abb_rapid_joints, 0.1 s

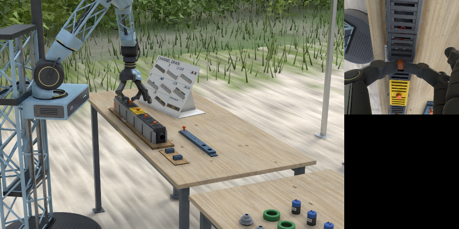R joints -19 33 44 127 -41 38 62, 343 412 107, 0 -4 -100, 85 53 -2, 9, tips 0 -19 158, 30 95 176, 0 13 160, -30 95 176. Torso joints 502. Base. Camera 989 -2410 925, -14 94 -30, 99 15 0
MoveAbsJ [-19.3,33.4,43.9,126.5,-41.0,37.6,61.7], vmax, fine, tool0;
g_MoveTo 9.1;
Set_thumb [0.0,-19.3,158.2];
Set_index [30.3,95.1,175.8];
Set_middle [0.0,13.1,159.7];
Set_ring [-30.3,95.4,176.4];
Set_torso [502.0];
Set_base [0.0,0.0,0.0];

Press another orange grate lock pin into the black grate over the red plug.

MoveAbsJ [-19.7,33.7,43.5,126.5,-41.3,37.3,62.0], vmax, fine, tool0;
g_MoveTo 0.0;
Set_thumb [0.0,-13.5,155.1];
Set_index [30.3,96.1,175.6];
Set_middle [0.0,5.0,155.6];
Set_ring [-30.3,95.3,176.5];
